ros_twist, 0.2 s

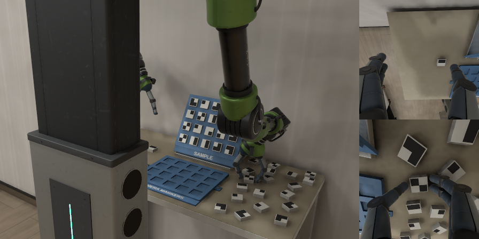R 520 -159 20, 0 0 -100, 29 -96 0, 43, tips 0 -31 145, 12 30 147, -12 30 147. L 613 400 158, -1 0 -100, -13 -99 0, 126, tips 0 75 145, 12 -74 147, -12 -74 147. Base. Camera -629 -540 632, 81 49 -32, 52 -85 3

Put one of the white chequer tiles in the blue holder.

right_twist: {linear: {x: 0.000, y: 0.000, z: -0.003}, angular: {x: 0.00, y: 0.00, z: 0.00}}
right_gripper: {position: 0.043}
right_thumb: {thumb_x: 0.000, thumb_y: 0.000, thumb_z: 0.000}
right_index: {index_x: 0.000, index_y: 0.000, index_z: 0.000}
right_middle: {middle_x: 0.000, middle_y: 0.000, middle_z: 0.000}
left_twist: {linear: {x: 0.000, y: 0.000, z: 0.000}, angular: {x: 0.00, y: 0.00, z: 0.00}}
left_gripper: {position: 0.126}
left_thumb: {thumb_x: 0.000, thumb_y: 0.000, thumb_z: 0.000}
left_index: {index_x: 0.000, index_y: 0.000, index_z: 0.000}
left_middle: {middle_x: 0.000, middle_y: 0.000, middle_z: 0.000}
cmd_vel: {linear: {x: 0.000, y: 0.000}, angular: {z: 0.00}}
